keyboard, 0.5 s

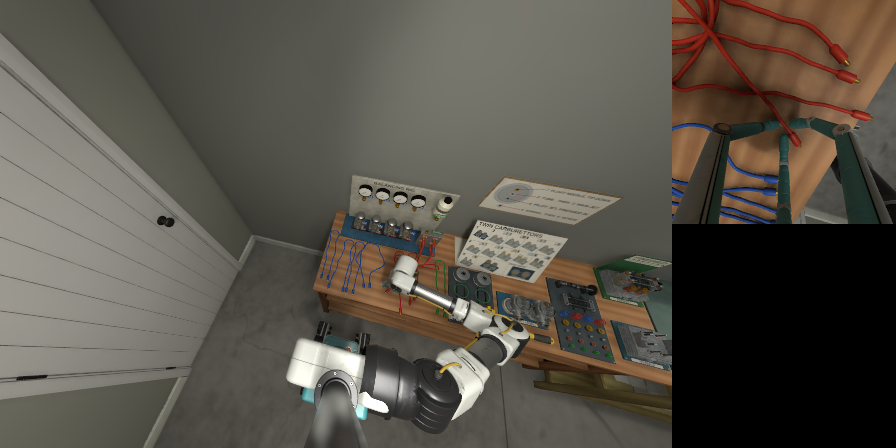R 279 1165 314, 0 100 0, -38 0 -93, 18, tips 0 -15 199, 14 8 200, -13 7 199. Base. Camera 1184, 0 86 51, 100 0 0

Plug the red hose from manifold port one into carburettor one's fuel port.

> f1 x18 thumb 0 7 0 index -7 -3 0 middle 6 -4 0
